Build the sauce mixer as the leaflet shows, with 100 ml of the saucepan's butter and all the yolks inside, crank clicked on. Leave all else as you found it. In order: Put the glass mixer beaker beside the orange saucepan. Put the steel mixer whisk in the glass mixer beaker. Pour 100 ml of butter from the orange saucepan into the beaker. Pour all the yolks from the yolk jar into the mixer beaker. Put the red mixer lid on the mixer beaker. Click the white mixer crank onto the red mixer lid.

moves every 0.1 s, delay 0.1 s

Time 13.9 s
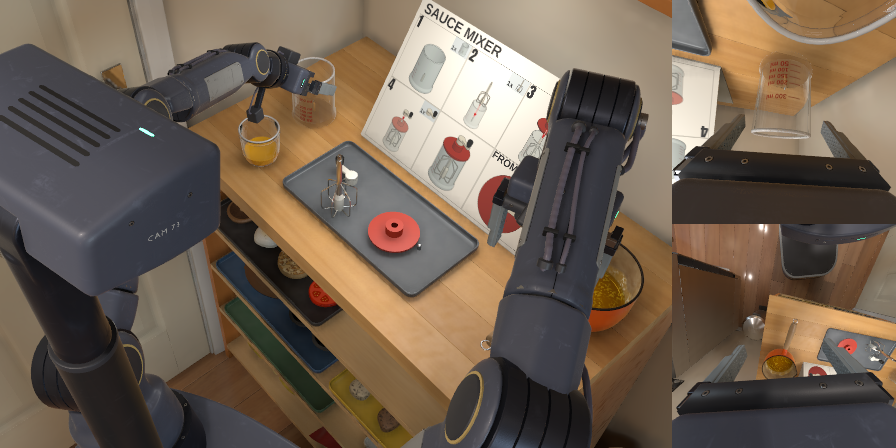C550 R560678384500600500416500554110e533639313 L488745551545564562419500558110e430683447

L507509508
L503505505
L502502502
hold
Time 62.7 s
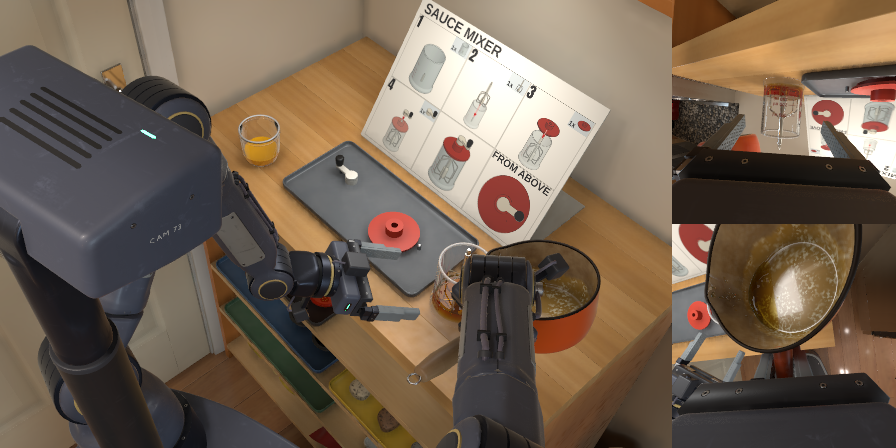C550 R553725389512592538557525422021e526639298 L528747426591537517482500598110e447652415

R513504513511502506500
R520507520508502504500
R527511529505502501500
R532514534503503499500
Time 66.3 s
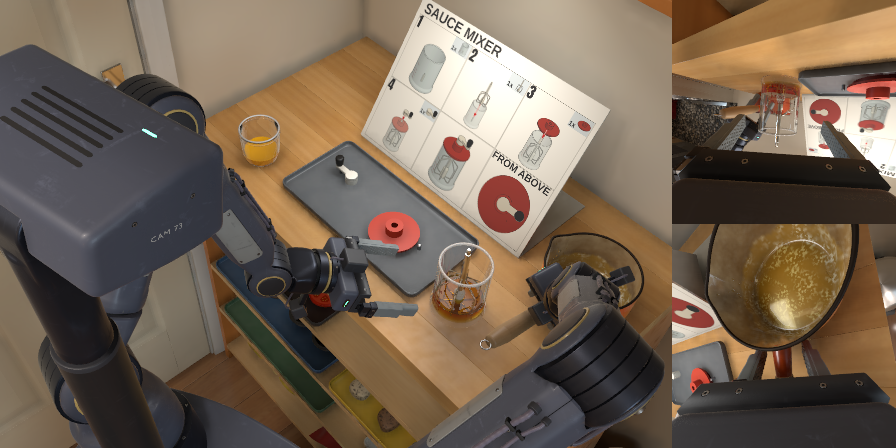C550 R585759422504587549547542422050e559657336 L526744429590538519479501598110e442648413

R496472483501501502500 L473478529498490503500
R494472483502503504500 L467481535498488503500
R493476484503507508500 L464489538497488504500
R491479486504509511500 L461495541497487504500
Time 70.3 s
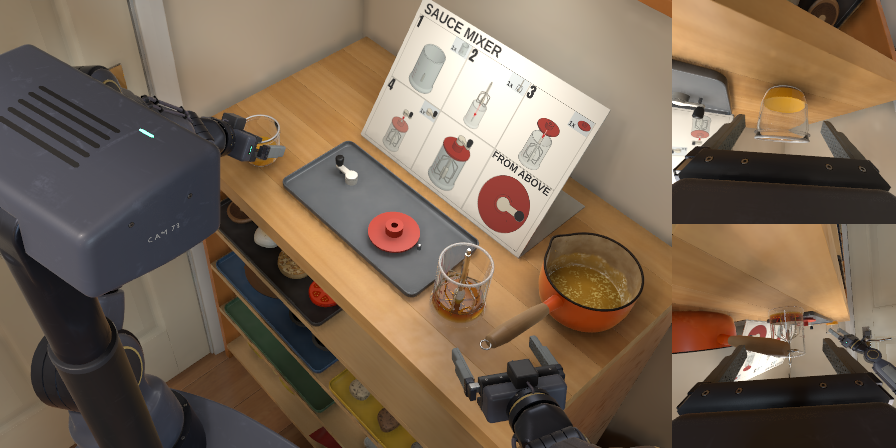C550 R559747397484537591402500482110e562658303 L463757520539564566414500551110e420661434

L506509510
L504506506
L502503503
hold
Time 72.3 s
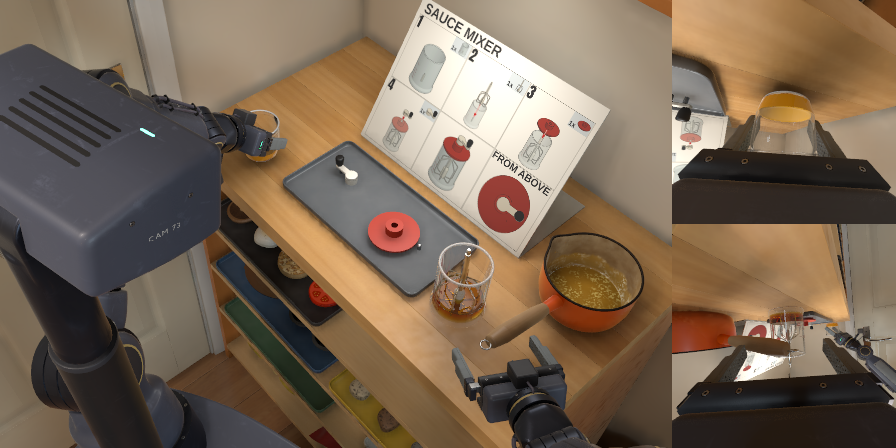C550 R559747397484537591402500482110e562658303 L465756524539564566414500551076e416662435

L499476499
L499480499
L500487499
L500494499
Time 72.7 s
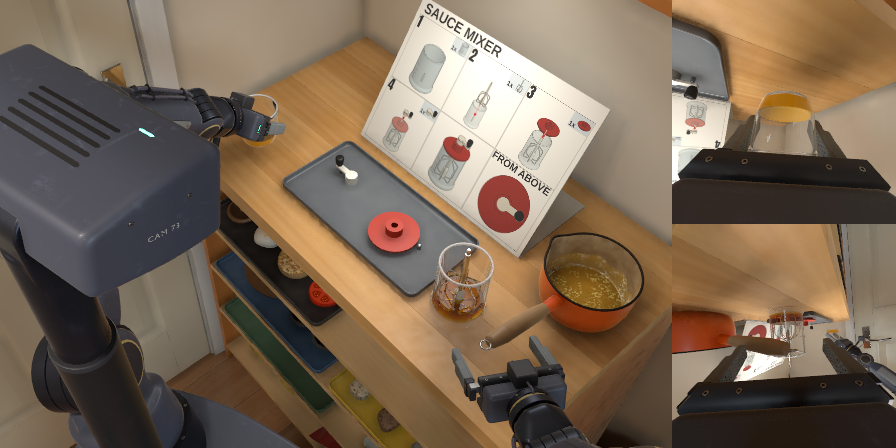C550 R559747397484537591402500482110e562658303 L465746524539564566414500551076e408661433

hold
hold
hold
hold
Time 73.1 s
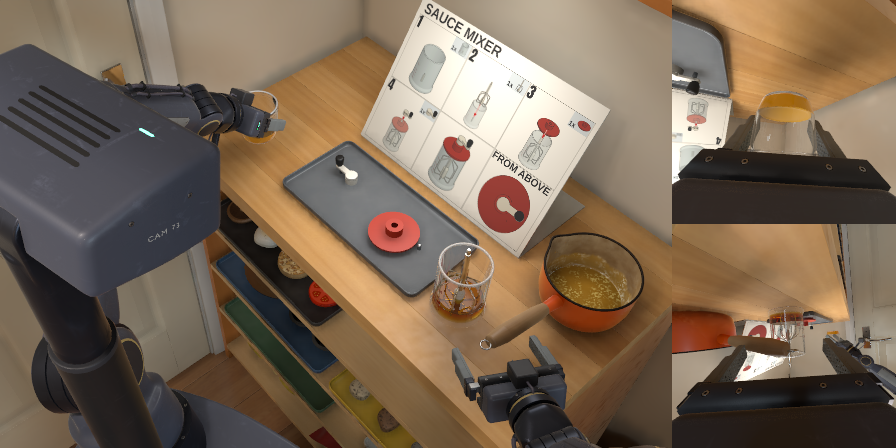C550 R559747397484537591402500482110e562658303 L465746524539564566414500551076e408661433

hold
L501499498
hold
hold
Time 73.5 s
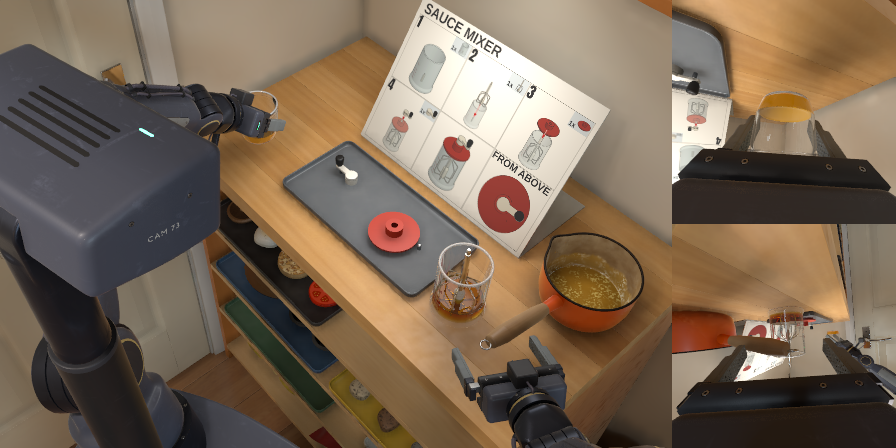C550 R559747397484537591402500482110e562658303 L466746524539564566414500551076e408661433

hold
L501493497
L503487493500501500500
L507477489500502500500e485496493
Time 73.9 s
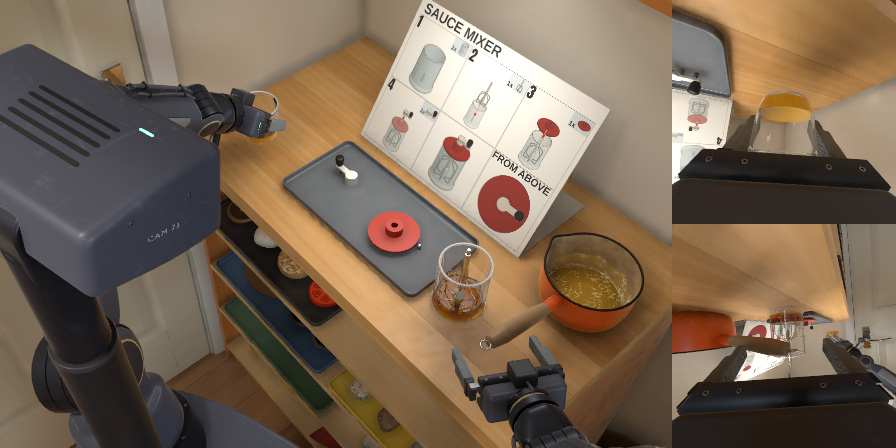C550 R559747397484537591402500482110e562658303 L466744523539564566414500551076e407660431

L509471486500503500500
L512464481501504500500
L516463476500504500500
L520468472500504500500
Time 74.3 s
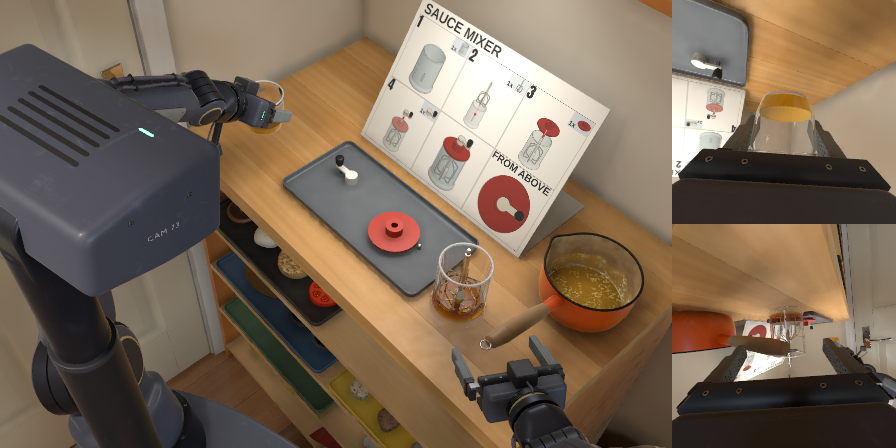C550 R559747397484537591402500482110e562658303 L471732516542564564417500555076e401655425

L523478468500505500500
L526487463500505499500
L527494461500504499500
L529497459500504500500e515487485
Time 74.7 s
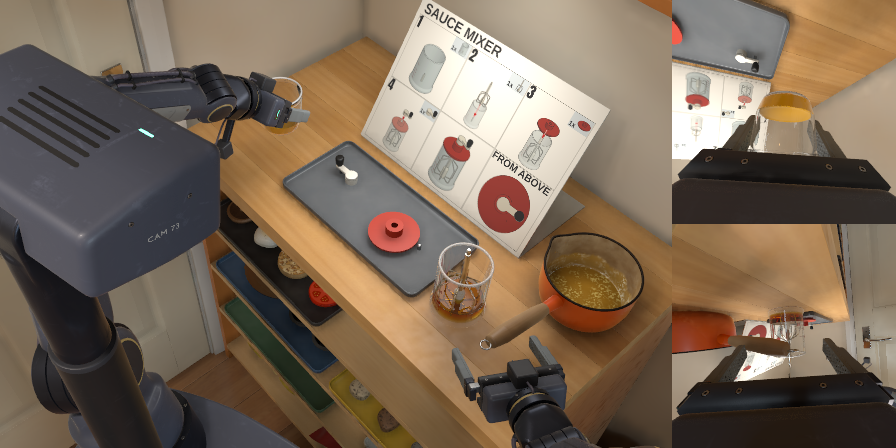C550 R559747397484537591402500482110e562658303 L481724502547564561420500561076e405649417

L531498456500504500500e514489486
L529500457500504500500e514491487
L529500458500505500500
L529499457500505500500
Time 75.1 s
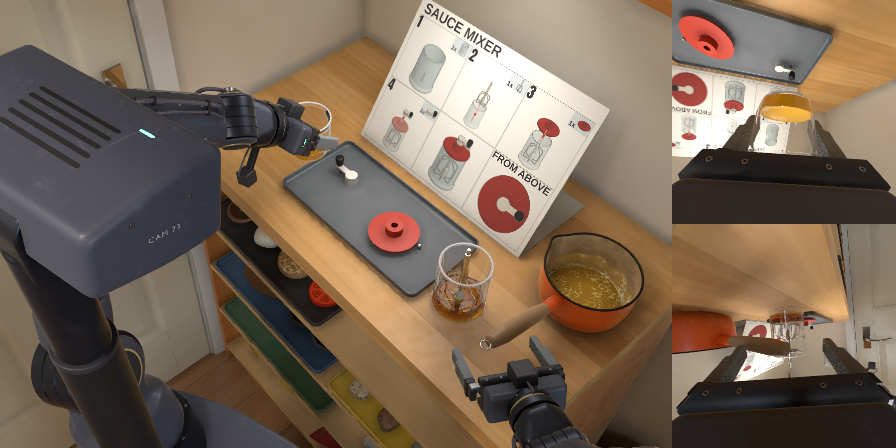C550 R559747397484537591402500482110e562658303 L494723484550564558424500565076e411644411

L528499458500504500500
L529499457499504500500
L530500457499504500500
L530500456500505500500
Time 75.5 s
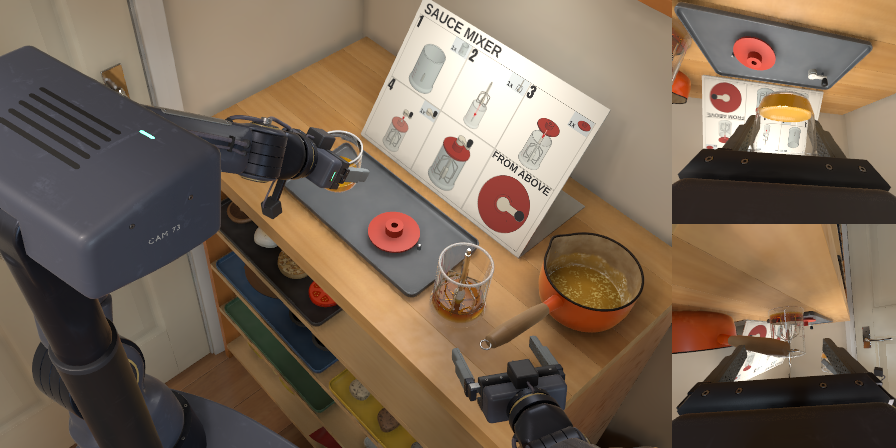C550 R559747397484537591402500482110e562658303 L507723466554564555429500570076e416643409

L530499457500505499500
L529499458500504499500
L528499458500504500500
L529499458500505500500
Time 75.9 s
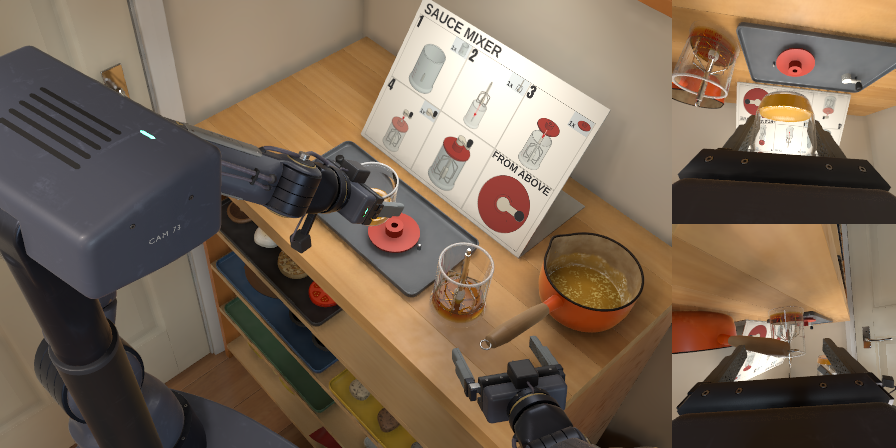C550 R559747397484537591402500482110e562658303 L521723448557564551433500574076e423643409

L529499458500505500500
L528499458500504500500
L528499457500504500500
L529501457500504500500
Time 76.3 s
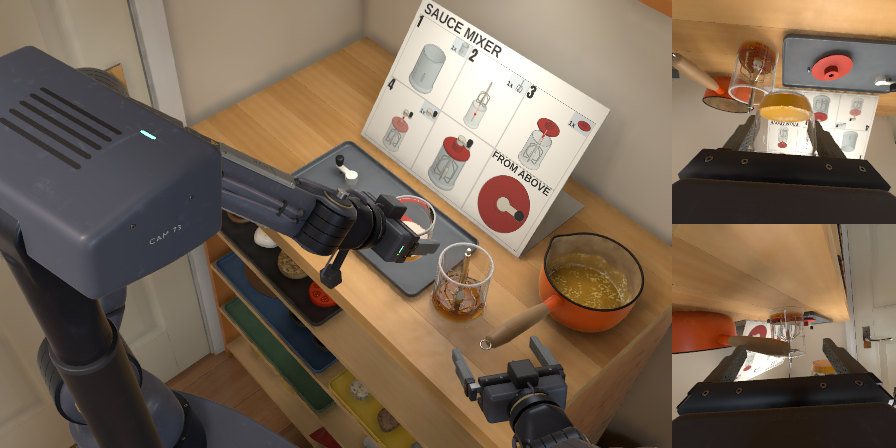C550 R559747397484537591402500482110e562658303 L534723430560564547438500579076e434644408

L527504460499504500500
L524506464496504500500
L519507470493504501500
L512505478488503502500
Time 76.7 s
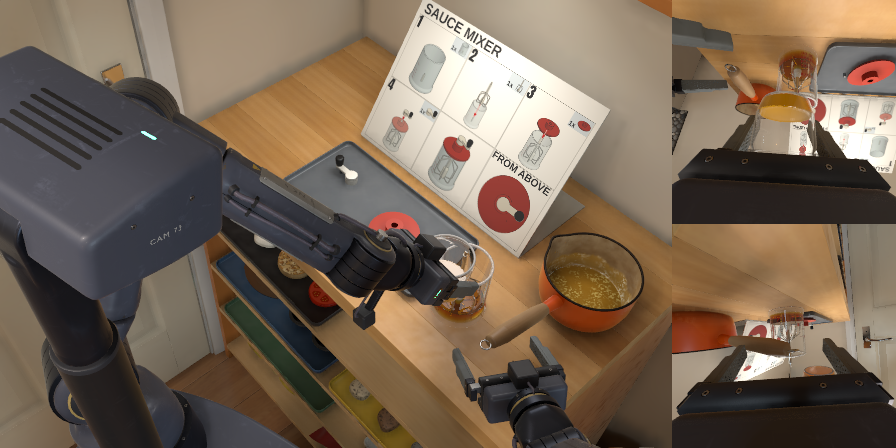C550 R559747397484537591402500482110e562658303 L545726414562566542443502582076e445646407

L507504484483501503500e503509516
L502502492479500504500
L499501497476500504500
L498499499475501504500
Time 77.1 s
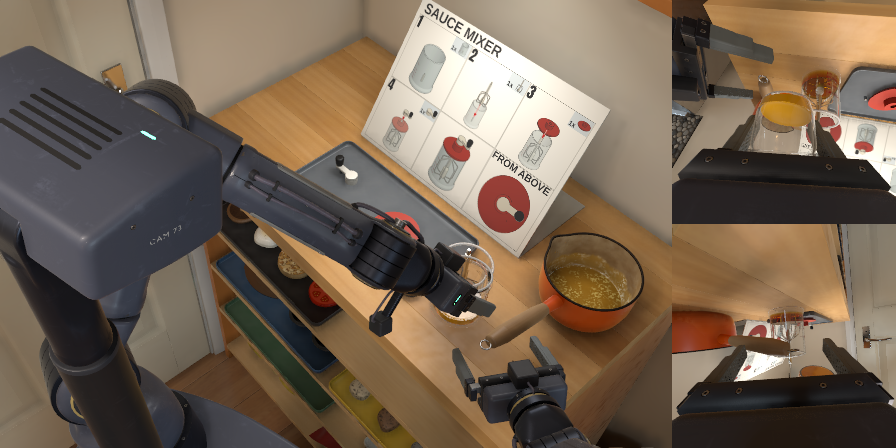C550 R559747397484537591402500482110e562658303 L549728408559578521443521579076e444651415

L498498499475501504500
L499498500477500504500
L499498501481500504500
L499497500486500503500
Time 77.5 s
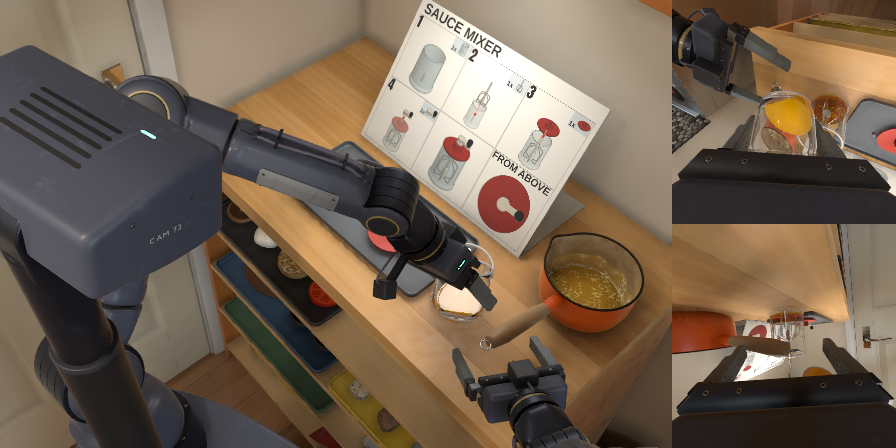C550 R559747397484537591402500482110e562658303 L549728408554584492441544568076e442660428

L498497500491500501500
L498498499496500500500
L498499500499500500500
hold
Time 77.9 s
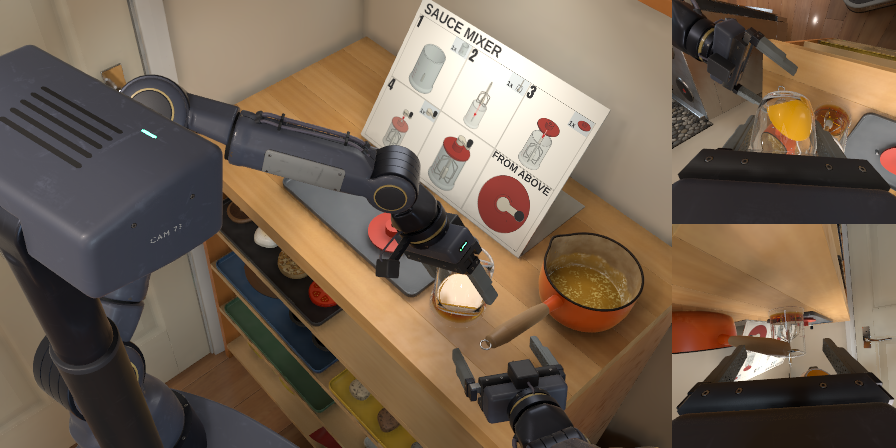C550 R559747397484537591402500482110e562658303 L548727408552584483441550563076e442662431

L499499500
hold
hold
hold
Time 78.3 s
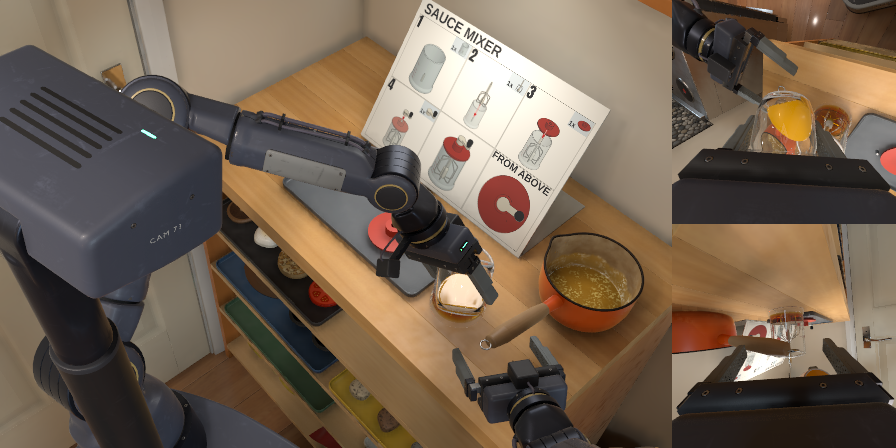C550 R559747397484537591402500482110e562658303 L549727408552584483440550563076e442663431

hold
hold
L497499500
hold
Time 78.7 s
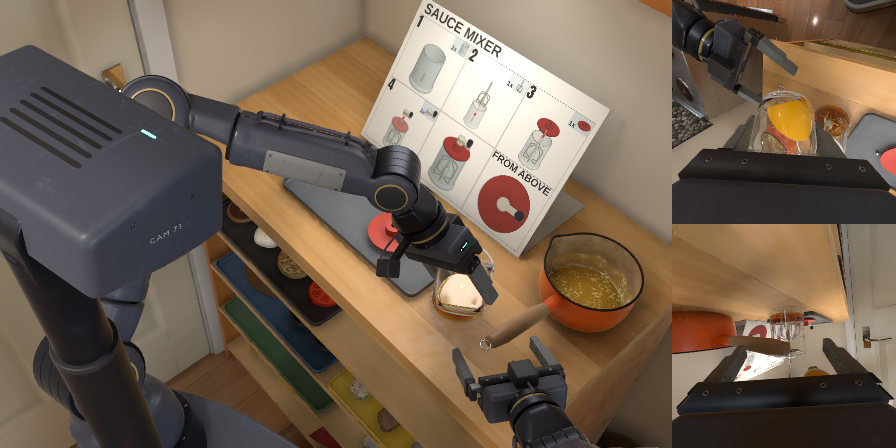C550 R559747397484537591402500482110e562658303 L549727408552584483440550563076e442662431

hold
hold
L499498500498500501500
L499498500495500501500
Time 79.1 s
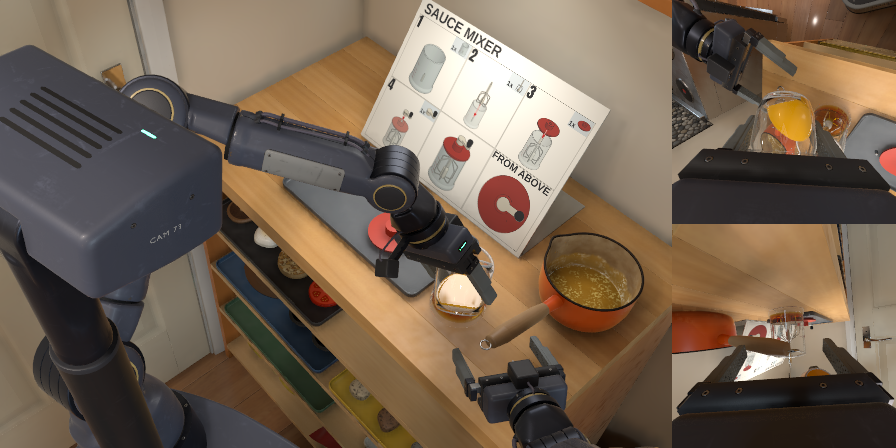C550 R559747397484537591402500482110e562658303 L548727408552584482440550563076e442663431

L499499501491500501500
L498500502488500502500e501519516
L499500502485500503500
L499500502483500503500
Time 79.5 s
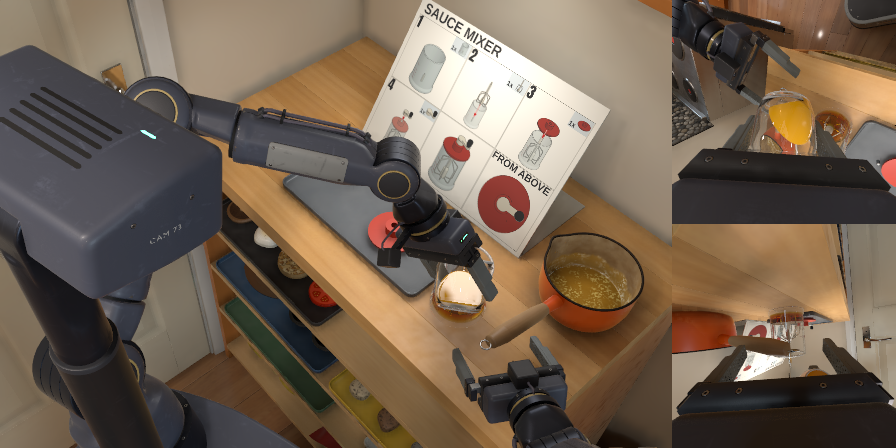C550 R559747397484537591402500482110e562658303 L548728409549582470439557555076e442670437

L499499502484500503500
L499499502486500503500
L499499502487500503500
L499498502489500502500
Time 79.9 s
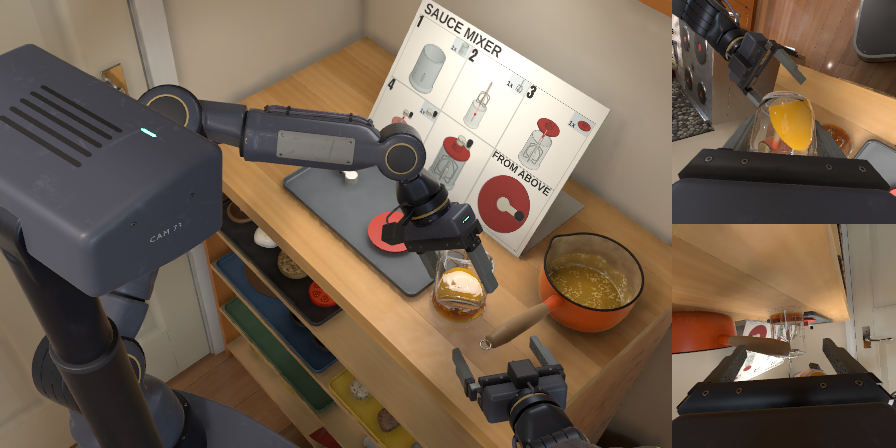C550 R559747397484537591402500482110e562658303 L548728409545575452436565541076e444678442

L499498502490500501500
L499498501491500501500
L499497502491500502500
L499497501491500502500
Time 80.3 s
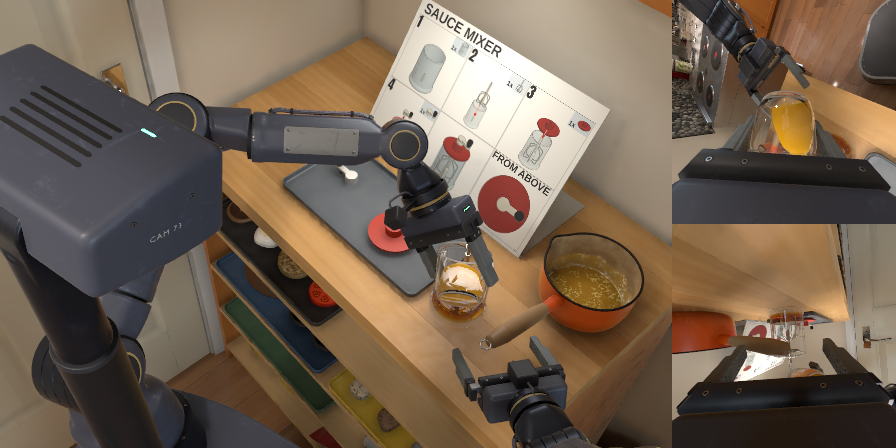C550 R559747397484537591402500482110e562658303 L549727410544568442434568531076e445684444

L499497502491500502500
L499498502491500502500
L499497501491500502500
L499497501491500501500
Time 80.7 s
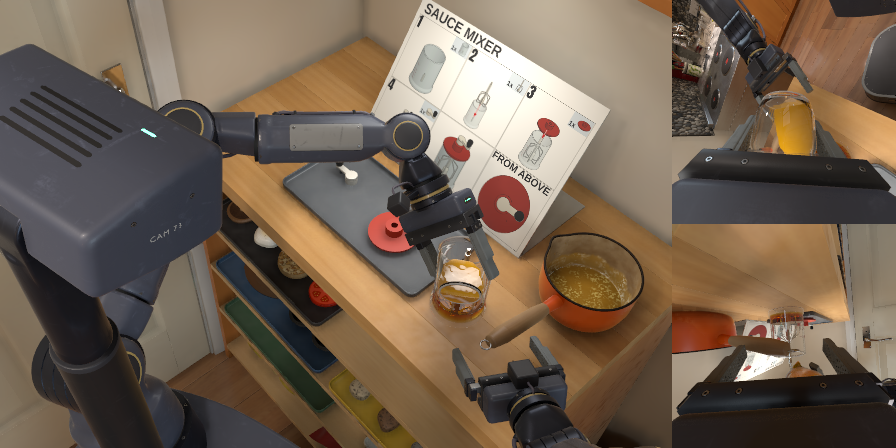C550 R559747397484537591402500482110e562658303 L549727411541561433432570522076e446689446

L500497502491500501500
L499497503491500502500e504516504
L499496503491500502500
L499496502491500502500
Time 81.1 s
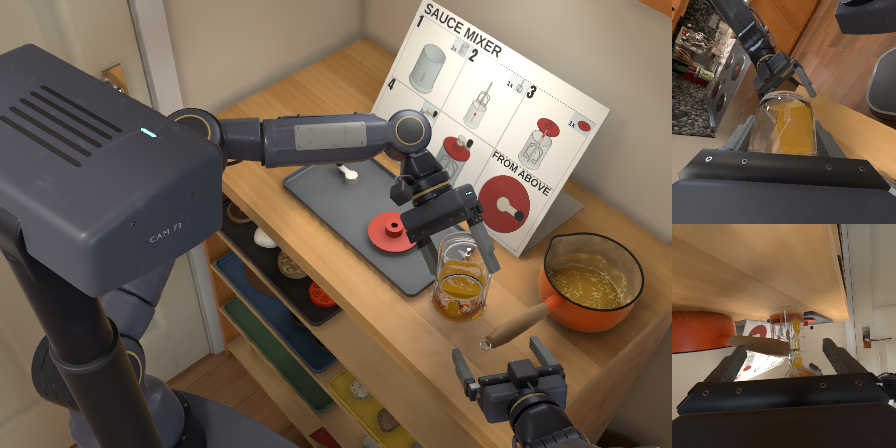C550 R559747397484537591402500482110e562658303 L549726412540553425430570512076e448695447

L499496502490500502500
L500496502490500502500
L500496503489500502500
L499495504488500502500
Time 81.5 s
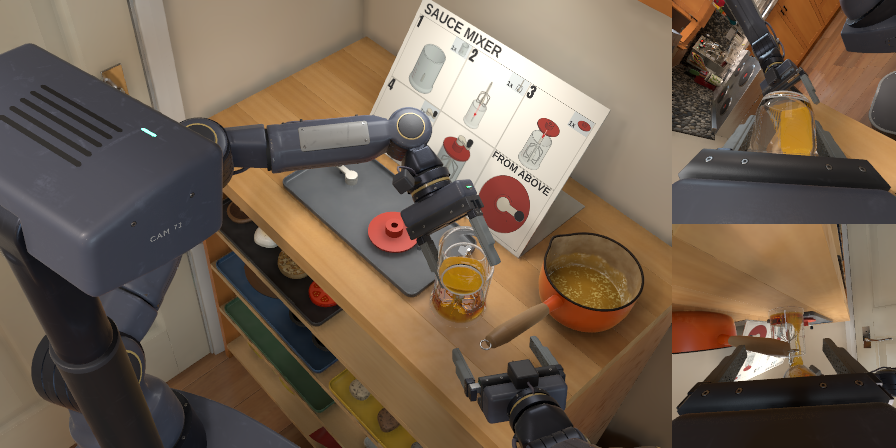C550 R559747397484537591402500482110e562658303 L549724414538542418428569502076e450700448

L499495505487500502500
L500495505487500502500
L500496504487500503500
L500495504486500503500
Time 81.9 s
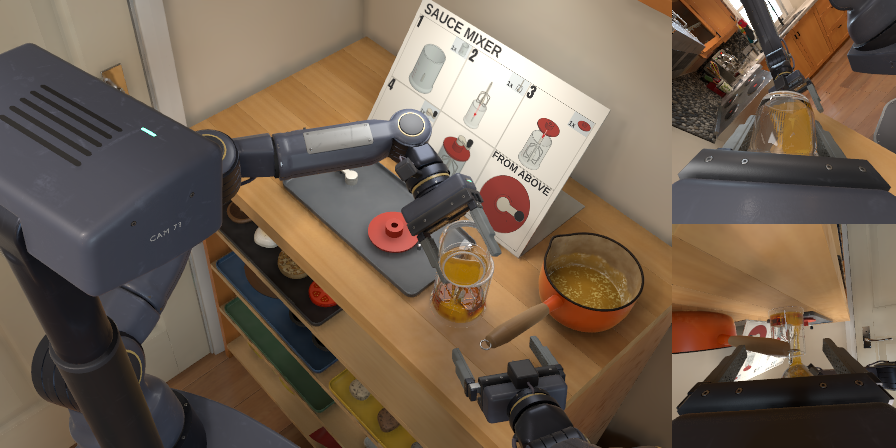C550 R559747397484537591402500482110e562658303 L550723416537527411425566489076e452706448

L500495505486500502500
L500496506487500502500
L499496505488500502500
L499496504489500502500
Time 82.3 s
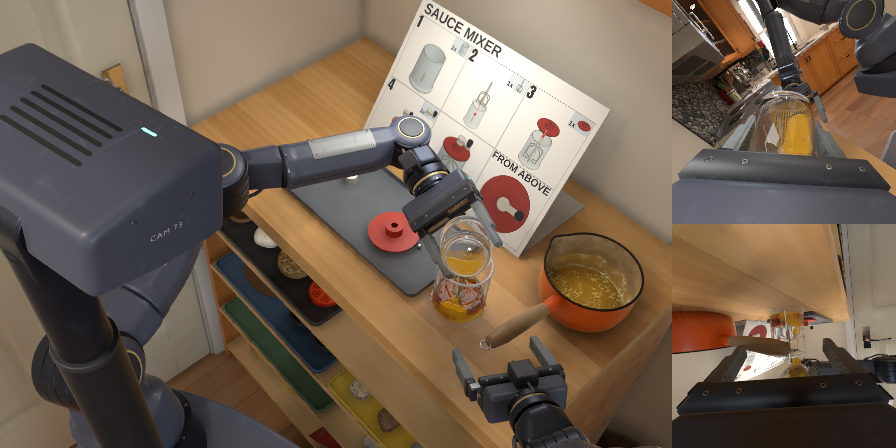C550 R559747397484537591402500482110e562658303 L550721419537510407423559476076e455713448

L499497503492500502500
L500498502494500501500
L499499500
L499499499499500500500
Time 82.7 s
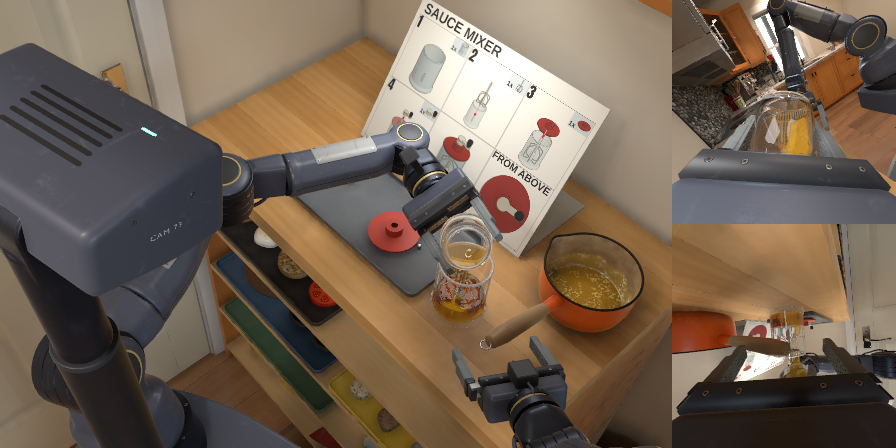C550 R559747397484537591402500482110e562658303 L551721420536501407421554470076e456716447

hold
hold
L498499500
hold
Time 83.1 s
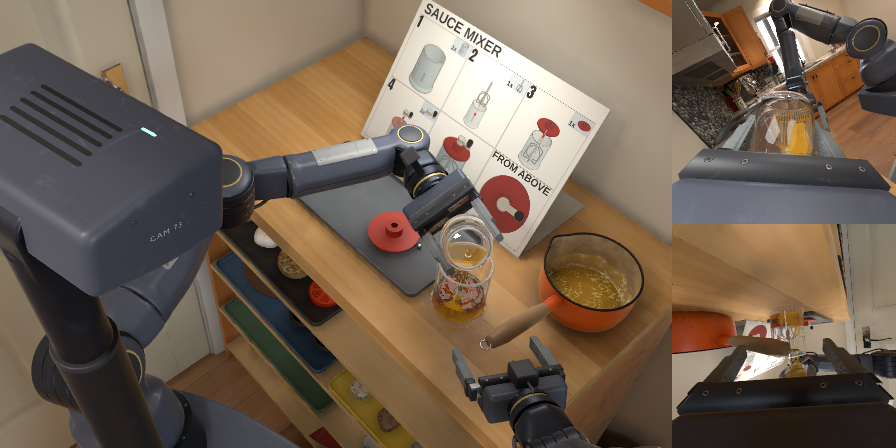C550 R559747397484537591402500482110e562658303 L551721420536500407421554470076e456716448

hold
hold
hold
hold
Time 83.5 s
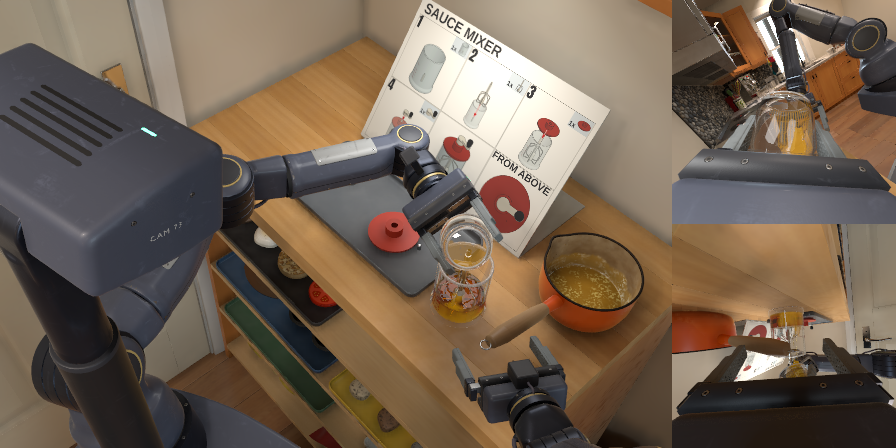C550 R559747397484537591402500482110e562658303 L551721420536500407421554470076e456716448

hold
hold
hold
hold
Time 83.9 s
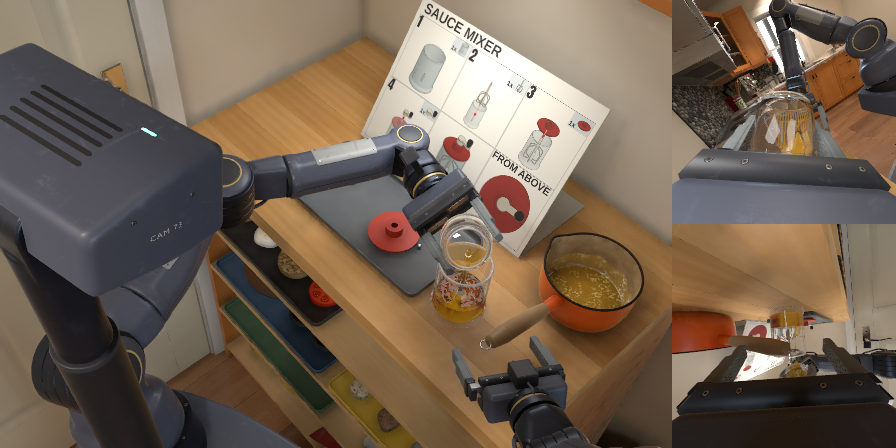C550 R559747397484537591402500482110e562658303 L551721420536501407421554470076e456716448

hold
hold
hold
hold
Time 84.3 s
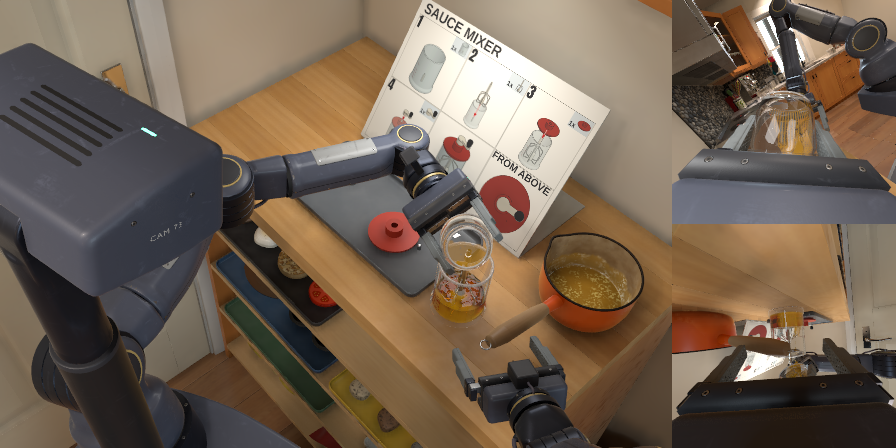C550 R559747397484537591402500482110e562658303 L551721420536500407421554470076e456716448

hold
hold
hold
hold
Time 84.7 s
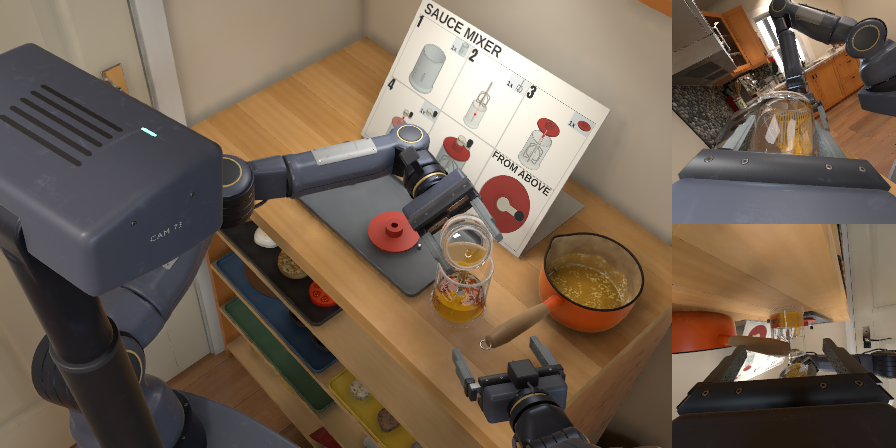C550 R559747397484537591402500482110e562658303 L551721420536500407421554470076e456716448

hold
hold
hold
hold
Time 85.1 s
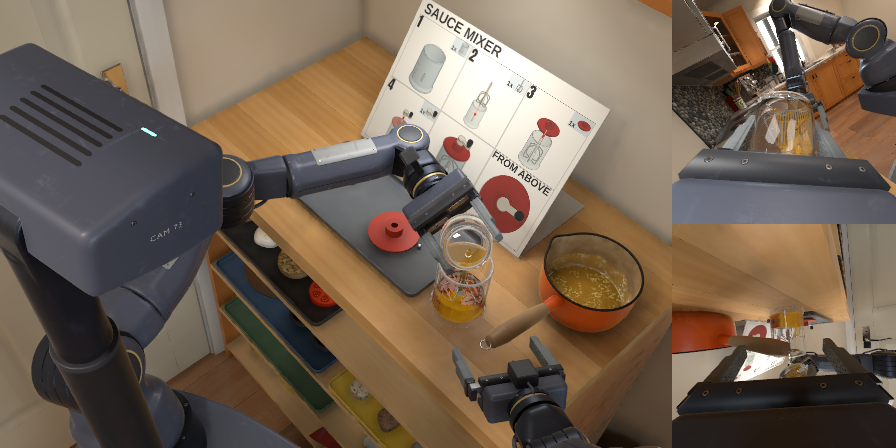C550 R559747397484537591402500482110e562658303 L551721420536500407421554470076e456716448

hold
hold
hold
hold
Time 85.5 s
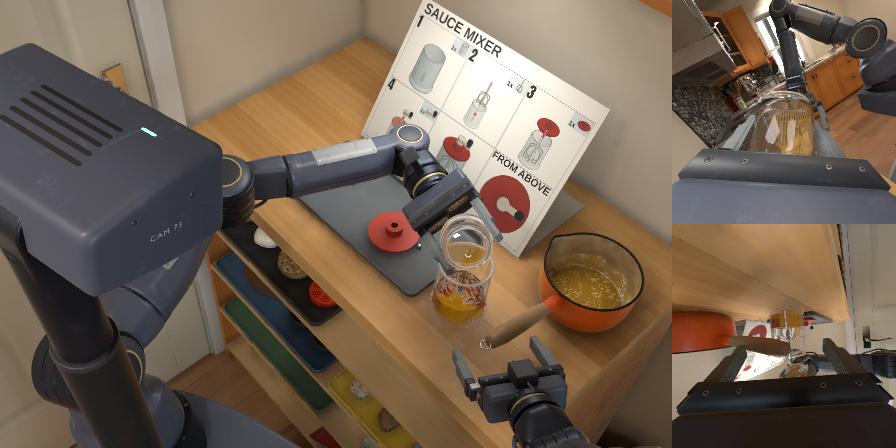C550 R559747397484537591402500482110e562658303 L551721420536500407421554470076e456716448

hold
hold
hold
hold
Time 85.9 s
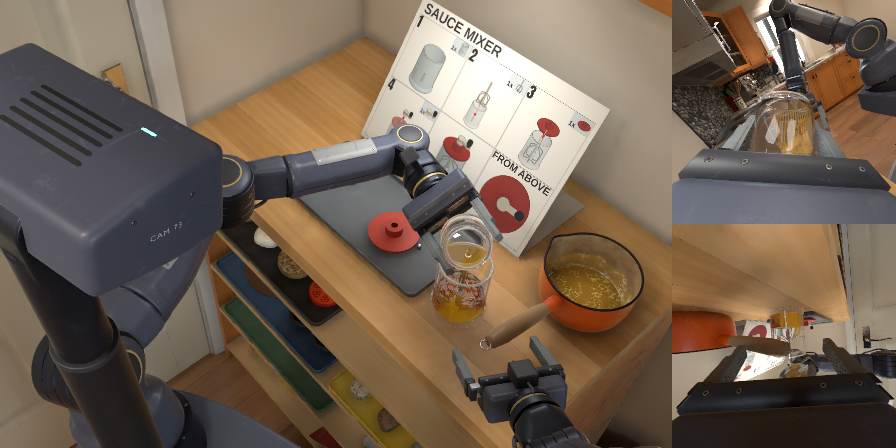C550 R559747397484537591402500482110e562658303 L551721420536500407421554470076e456716448

hold
hold
hold
hold
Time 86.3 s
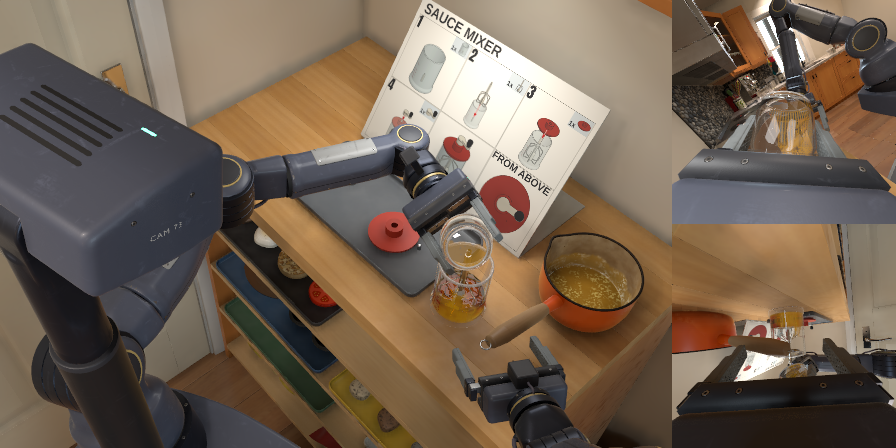C550 R559747397484537591402500482110e562658303 L551721420536500407421554470076e456716448

hold
hold
hold
hold
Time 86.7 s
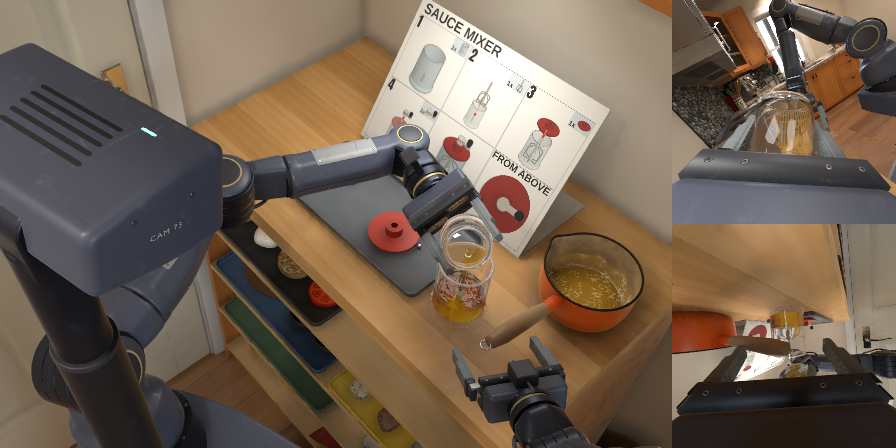C550 R559747397484537591402500482110e562658303 L551721420536500407421554470076e456716448

hold
hold
hold
hold
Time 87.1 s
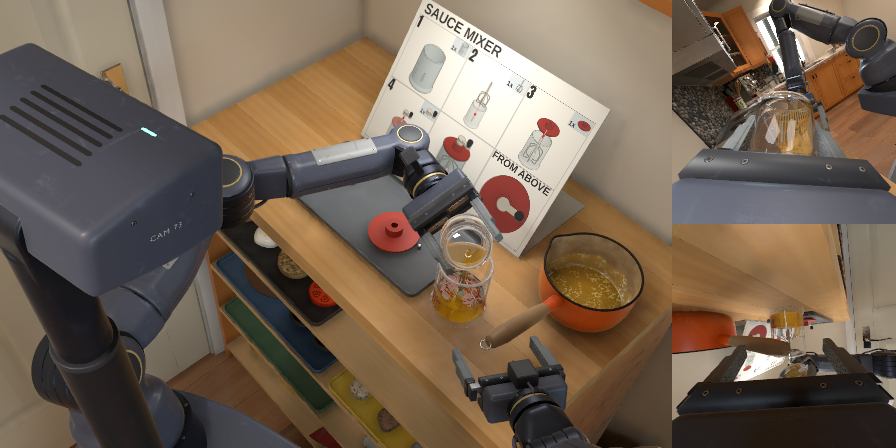C550 R559747397484537591402500482110e562658303 L551721420536500407421554470076e456716448

hold
hold
hold
L498500498504500499500
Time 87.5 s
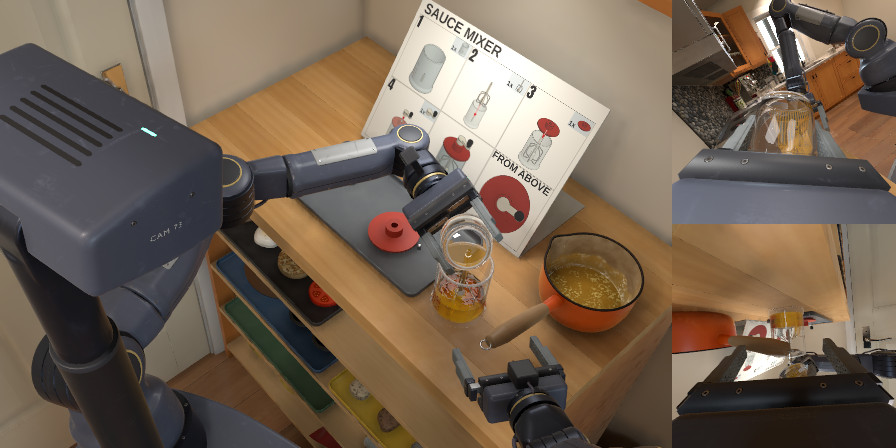C550 R559747397484537591402500482110e562658303 L551721420536500407421554470076e456716448

L498501495509500498500
L497502492516500497500e494484501
Re501502498 L497504489522500496500e491478502
L496506488528500494500
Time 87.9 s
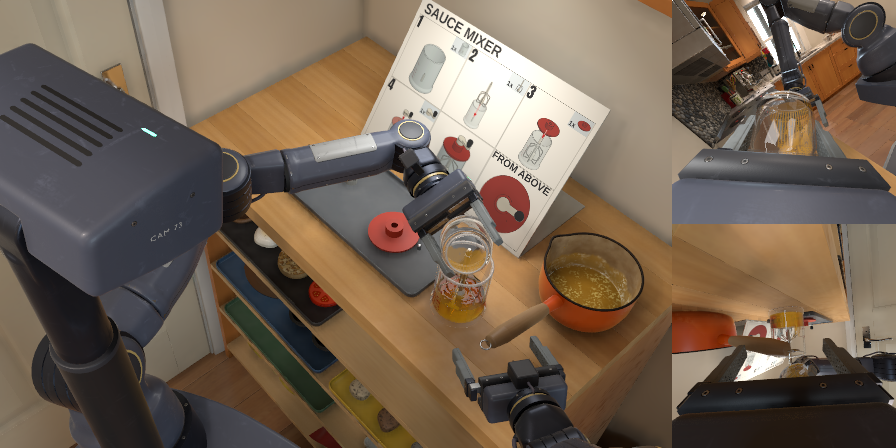C550 R559747397484537591402500482110e562658303 L550722418537516408423561480076e453710448

L496508487532500493500
L496509488534500493500
L496507489534500493500
L496506491534500493500
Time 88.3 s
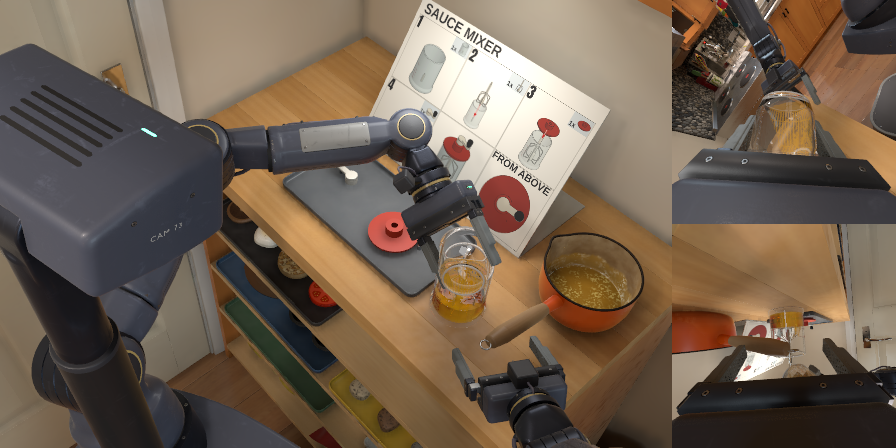C550 R559747397483537591402500482110e562658303 L549726412540553425430571512076e447691446

L496504492534500493500
L497501493534500494500e491456480
L497500494534499494500
L497499495533500493500
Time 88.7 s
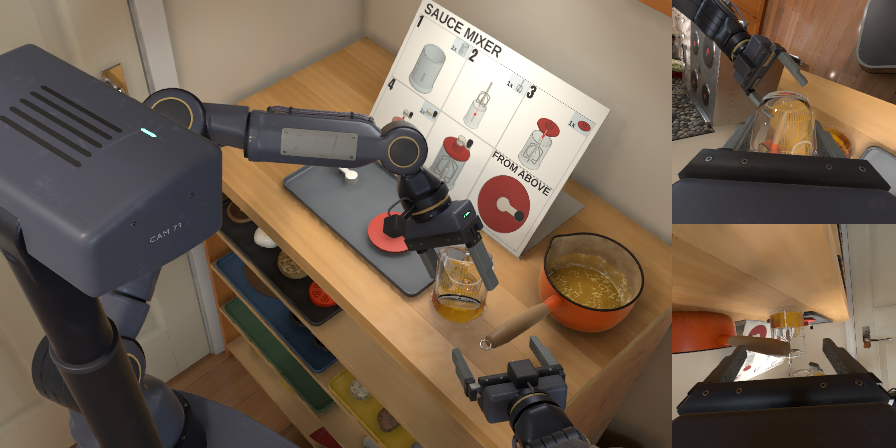C550 R559747397483537591402500482110e562658303 L549728409547579460437562547076e443671438

L497499496534500493500
L498499498535500493500
L499498500534500493500e505463454
L498498502534500493500
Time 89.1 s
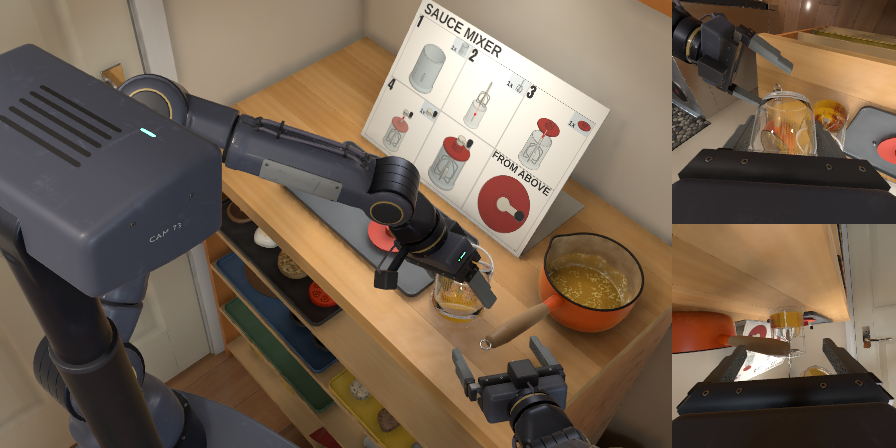C550 R559747397484537591402500482110e562658303 L548728408555583502442537573076e443653420

L496497505532499494500e508477458
L492493511527498494500
L487491519521498495500
L480490529514497497500
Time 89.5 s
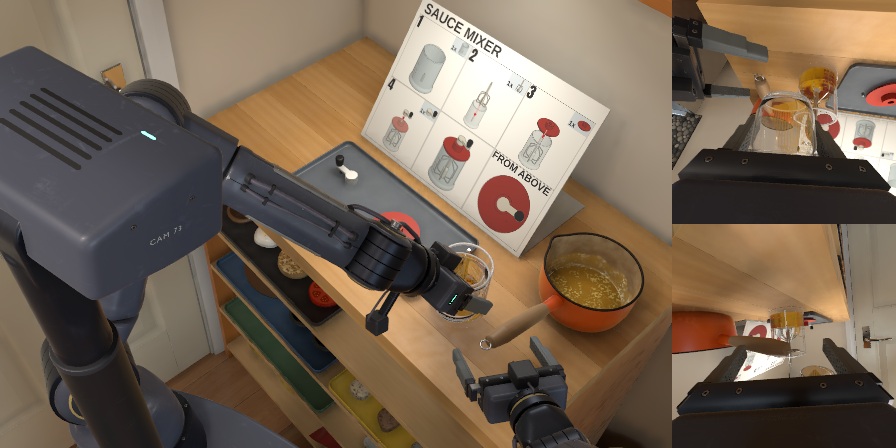C550 R559747397484537591402500482110e562658303 L546726411562569536443508582076e444645406

L473492537508496499500
L469494542503495500500
L467496544501495500500
L466497545500495500500
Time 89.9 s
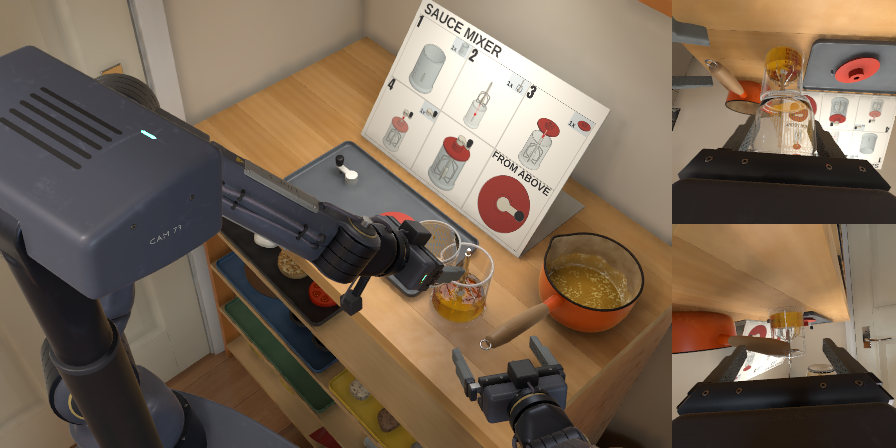C550 R559747397483537591402500482110e562658303 L535723427561564547439500579076e433643406

L465498546500495500500
L465499545500495500500
L466500544500495500500
L466499545500495500500
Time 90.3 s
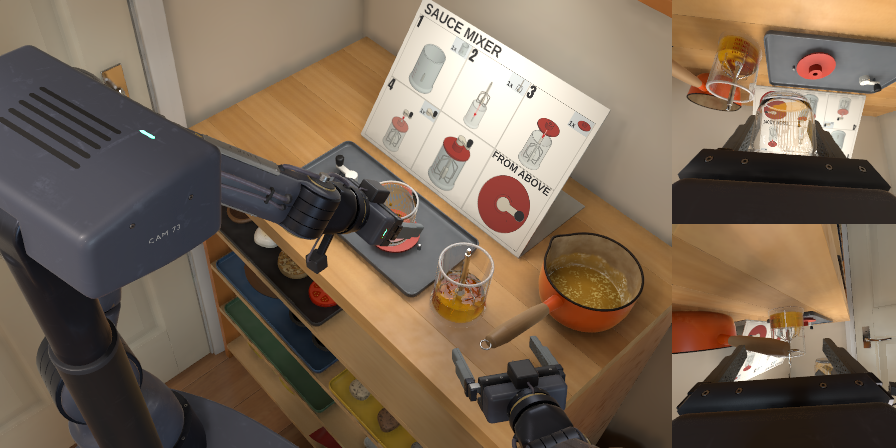C550 R559747397484537591402500482110e562658303 L521723447557564551433500575076e422642407

L467498545500495500500
L466499546501495500500
L465499546501495500500
L466499544500496500500
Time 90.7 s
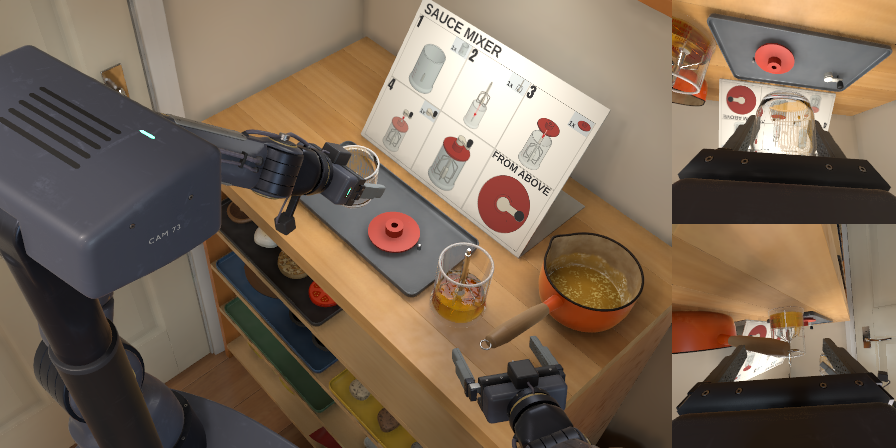C550 R559747397484537591402500482110e562658303 L507723467553564555428500570076e415642408

L465498546500495500500
L465499545500495500500
L466499545500495500500
L466498545501496500500
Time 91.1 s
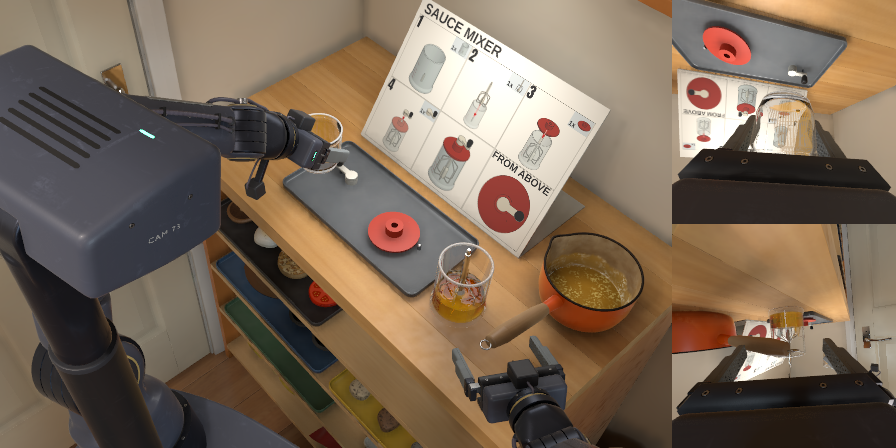C550 R559747397484537591402500482110e562658303 L492723487549564558424500564076e410645412

L467499544501496500500
L467502544500495500500
L468506541500495500500
L472515536501496500500
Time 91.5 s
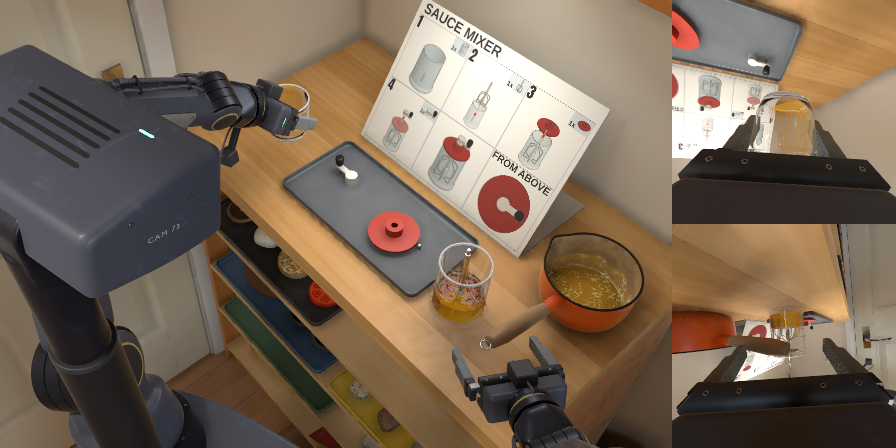C550 R559747397484537591402500482110e562658303 L478724506545564562419500559076e403651420

L475525532501495500500
L480534526500495500500
L484540521500496500500
L487543515500497500500
